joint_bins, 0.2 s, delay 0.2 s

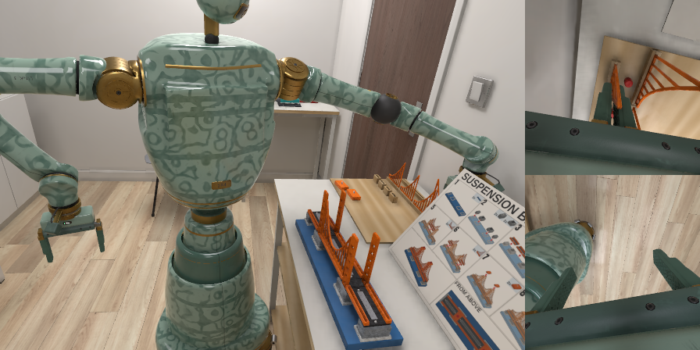R joints -6 101 -58 137 41 -47 85, 152 -398 790, 0 0 -100, 0 -100 0, 110. L joints 65 65 -68 37 115 -90 -23, 425 682 851, -1 0 -100, -32 -95 0, 5. Torso joints 327. Base. Camera 965 -249 1376, -81 38 -44, 40 92 5

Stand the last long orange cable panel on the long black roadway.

128 128 128 128 128 128 128 255 130 131 128 134 128 124 133 13 128 128 128 128
